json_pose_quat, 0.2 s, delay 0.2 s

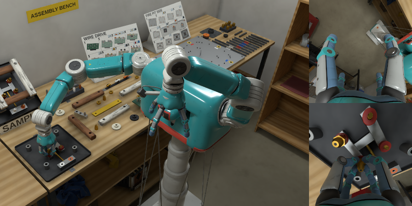R 547 -378 47, 0 0 -100, -17 99 0, 14, tips 0 -13 122, 14 0 122, 0 15 123, -13 0 123. L 434 236 576, 0 0 -100, 0 -100 0, 126, tips 0 73 123, 73 0 123, 0 -73 123, -73 0 123. Base. Camera 1040 700 1240, -59 -52 -62, -69 72 6
{"right": {"position": [0.547, -0.378, 0.047], "rotation": [0.001, 0.084, -0.996, -0.001], "gripper": 0.014, "thumb": [0.000, -0.013, 0.122], "index": [0.014, 0.000, 0.122], "middle": [0.000, 0.015, 0.123], "ring": [-0.013, 0.000, 0.123]}, "left": {"position": [0.434, 0.236, 0.576], "rotation": [0.001, 1.000, 0.000, 0.002], "gripper": 0.126, "thumb": [0.000, 0.073, 0.123], "index": [0.073, 0.000, 0.123], "middle": [0.000, -0.073, 0.123], "ring": [-0.073, 0.000, 0.123]}, "base": [0.000, 0.000, 0.000]}

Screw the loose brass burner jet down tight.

{"right": {"position": [0.546, -0.377, 0.047], "rotation": [0.002, -0.059, -0.998, 0.001], "gripper": 0.000, "thumb": [0.000, 0.007, 0.109], "index": [-0.015, 0.000, 0.102], "middle": [0.000, -0.016, 0.101], "ring": [0.017, 0.000, 0.101]}, "left": {"position": [0.434, 0.237, 0.576]}}
